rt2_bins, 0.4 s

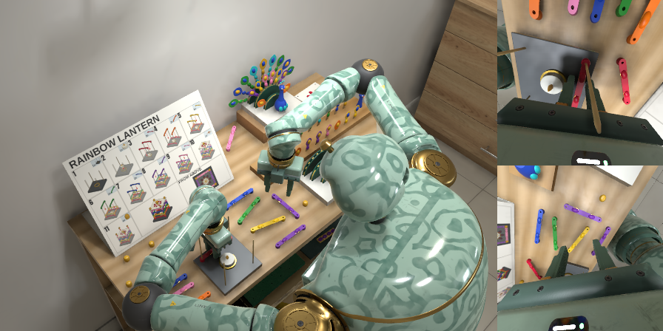R 422 -119 133, 0 0 -100, -90 -43 0, 47. L 476 92 31, 0 0 -100, 99 -15 0, 22. Base. Camera -29 555 1166, 42 -50 -76, -77 -64 0

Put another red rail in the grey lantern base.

0 128 128 128 128 128 128 146 128 128 152 128 128 128 204 128 128 128
